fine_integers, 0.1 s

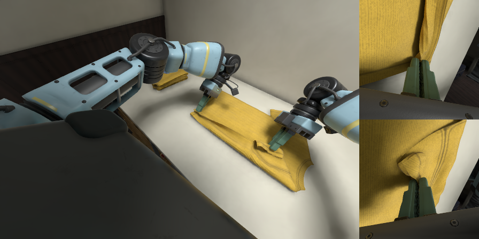R 544 -104 32, -64 9 -76, -73 -36 58, 3. L 537 194 27, -66 9 -75, -74 10 67, 3. Base. Head 38 53. Camera 202 45 422, 48 37 -80, 61 -79 0
54371,-10423,3248,21857,-15499,-8742,347,53737,19449,2667,16881,-19296,-7356,293,0,0,0,6592,9256

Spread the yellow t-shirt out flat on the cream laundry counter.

54502,-10452,2956,21869,-15365,-8947,156,53803,19509,2516,16879,-19248,-7481,109,-4,-7,0,6592,9257
